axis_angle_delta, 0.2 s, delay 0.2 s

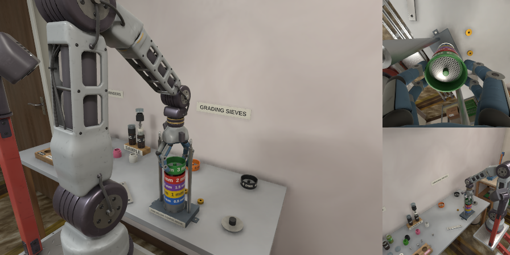R 606 -18 215, 0 0 -100, 89 -46 0, 68, tips 18 -42 146, 18 42 147, -18 40 146, -18 -41 146. Base. Camera 6 -414 599, 83 46 -32, 49 -87 3

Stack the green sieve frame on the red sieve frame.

position: 0.0 0.0 -1.3; rotation: 0.02 -0.99 0.12 0.1; gripper: 5.3; thumb: -0.1 0.9 -0.1; index: 0.0 -1.5 -0.1; middle: 0.0 -1.3 -0.1; ring: 0.0 1.4 -0.2
base: 0.0 0.0 0.0
